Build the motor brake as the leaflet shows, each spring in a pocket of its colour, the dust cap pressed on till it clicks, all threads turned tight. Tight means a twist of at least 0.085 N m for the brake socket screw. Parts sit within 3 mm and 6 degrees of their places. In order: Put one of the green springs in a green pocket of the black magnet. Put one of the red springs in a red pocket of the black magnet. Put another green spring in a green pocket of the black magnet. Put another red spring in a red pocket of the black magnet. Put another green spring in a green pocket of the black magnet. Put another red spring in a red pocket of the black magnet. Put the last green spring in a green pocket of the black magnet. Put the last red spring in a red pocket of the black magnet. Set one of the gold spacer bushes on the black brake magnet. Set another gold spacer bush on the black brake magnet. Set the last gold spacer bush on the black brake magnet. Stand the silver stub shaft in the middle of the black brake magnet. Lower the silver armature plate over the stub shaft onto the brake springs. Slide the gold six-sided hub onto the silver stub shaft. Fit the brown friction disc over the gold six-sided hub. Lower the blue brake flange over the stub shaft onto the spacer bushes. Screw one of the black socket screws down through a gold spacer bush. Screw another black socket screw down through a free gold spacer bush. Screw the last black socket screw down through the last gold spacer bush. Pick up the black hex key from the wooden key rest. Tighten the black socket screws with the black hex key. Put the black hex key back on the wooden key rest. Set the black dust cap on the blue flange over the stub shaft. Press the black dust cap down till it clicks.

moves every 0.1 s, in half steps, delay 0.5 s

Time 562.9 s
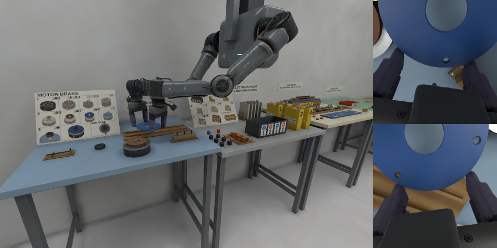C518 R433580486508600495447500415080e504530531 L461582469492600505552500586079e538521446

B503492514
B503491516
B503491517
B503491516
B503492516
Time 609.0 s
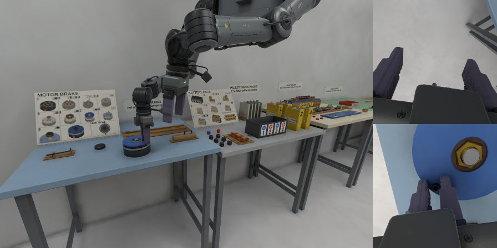C518 R452586439500600500428500570017e498503510 L490541384488599505532499595082e569471406

R500500500500394498500
R500500502500402498500
R500498500500440498500
hold
R500500498500498500500
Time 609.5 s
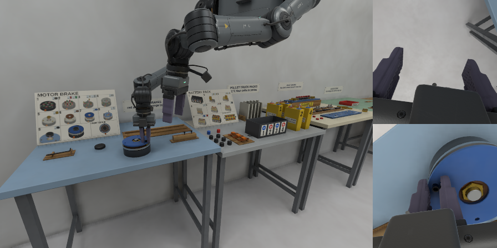C518 R452585439500600500403500474017e486497509 L490541384488599505532499595082e569471406

hold
R500500500500502500483
hold
hold
hold
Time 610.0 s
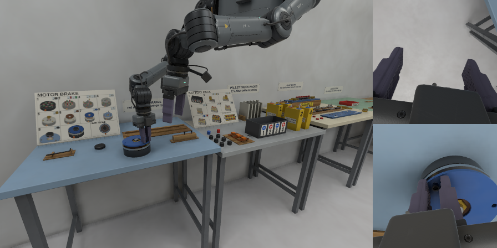C518 R452585439500600501426501432017e481494508 L490541384488599505532499595082e569471406

hold
hold
R500500500500506500500
R500500500500546500500
R500500500500588502500
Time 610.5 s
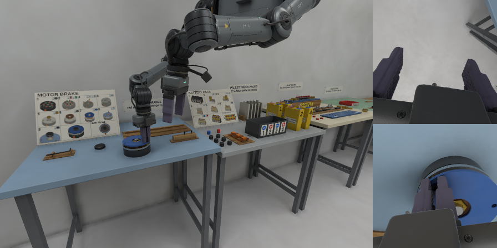C518 R452585439501600501426501433008e481494508 L490541384488599505532499595082e569471405

R500500500500604502500
R500500500500606500500
R502500500500606500500
R502500500500608500500
R502500500500608498500
R502500500500608498500
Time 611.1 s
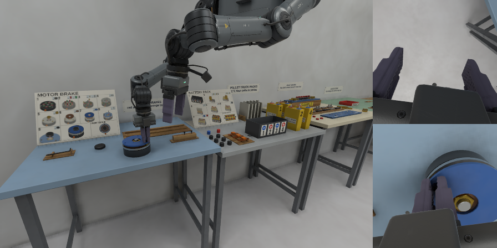C518 R451585439500600500404500472008e486498509 L490541384488599505532499595082e569471405

R502500500500608500500
R502500498500606500500
R504500498500606500500
R504500498500608500500
R504500498498608500500
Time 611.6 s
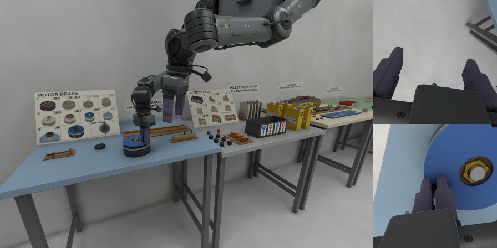C518 R451585439500600501427500568008e498503509 L490540384488599505532499595082e569471406

R502500498498608500500
R502500496500608500500
R502500496500608500500e515496478
R502500496498606500500
R502500496498606500500
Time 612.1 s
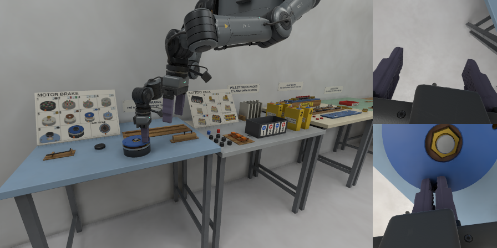C518 R451585440500600501521499598008e506505507 L490541384488599505532499595082e569471406

R502500496500608500500
R500500496500608500500
R500500496500608500500e509484461
R500500496500606502500
R500500496500606502500
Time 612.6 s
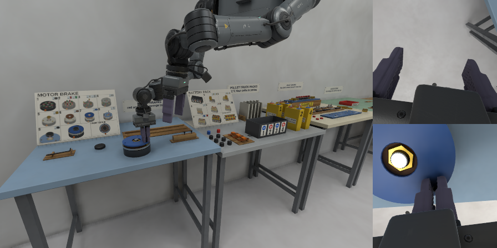C518 R451586440500600500595500532008e511504500 L490541384488599505532499595082e569471406

R498498496500608502500
R498498496500608500500e503474460
R500498498500600500510
R500498498500562500507
hold
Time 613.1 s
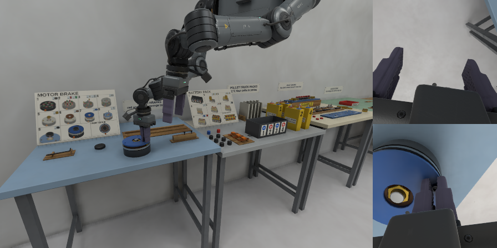C518 R452586440500600501576500435009e513499488 L490541384488599505532499595082e569471405

R500498498500502502500
hold
hold
hold
hold
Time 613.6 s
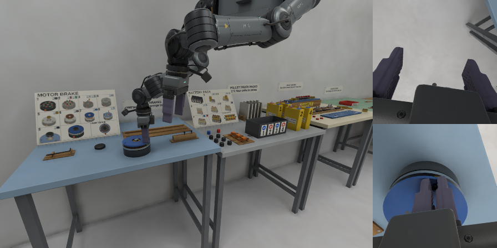C518 R452586440501600501507501400009e513494481 L490541384488599505532499595082e569471405

hold
Re499508512
Re498512520
R500492504
R499470506500496500500
R504460517500482498516
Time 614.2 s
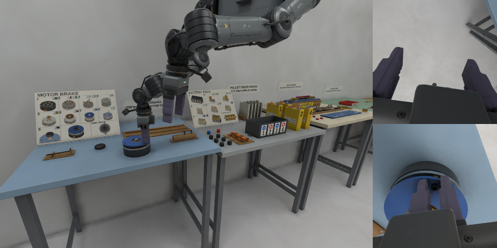C518 R452585439500600500507500400016e514494481 L490541384488599505532499595082e569471405

R511470542500460498500
R519486563500442500500
R522498571500436500500e524544587
R522502569500436498500e521540591
R522502567500434498500
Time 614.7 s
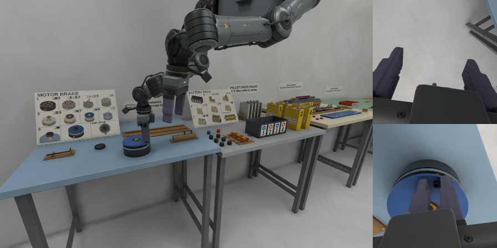C518 R452581440500600500510500401016e515497486 L490541384488599505532499595082e569471406

R527502562500434500500
R536502557500436500500
R542502551500438498500
R549502546500436498500
R554502541498436500500
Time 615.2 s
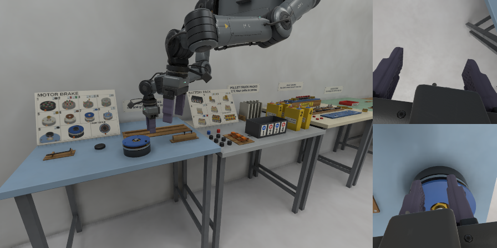C518 R457578457500600500561500421032e521508508 L490541384488599505532499595082e569471405

R562502534498436500500
R569502528500438500500
R573500527500438500500
R576502525500438500500
R576504523500438498500
